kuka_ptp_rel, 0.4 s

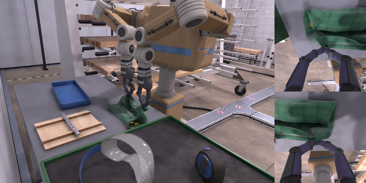R joints 101 -8 -117 98 -58 12 -63, 289 -29 77, -10 2 -100, -20 -98 0, 0, tips 0 -16 145, 0 0 143. L joints 103 7 -120 104 -60 11 -97, 321 124 78, -10 2 -100, -20 -98 0, 0, tips 0 19 145, 0 4 143. Torso joints 581. Base. Camera 904 653 459, -66 -66 -37, -72 69 5

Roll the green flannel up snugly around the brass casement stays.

R: PTP_REL {A1 3.52, A2 0.79, A3 -1.79, A4 -4.83, A5 0.79, A6 4.58, A7 -5.01}
L: PTP_REL {A1 2.17, A2 -1.53, A3 0.00, A4 -7.80, A5 -0.61, A6 4.58, A7 -5.41}
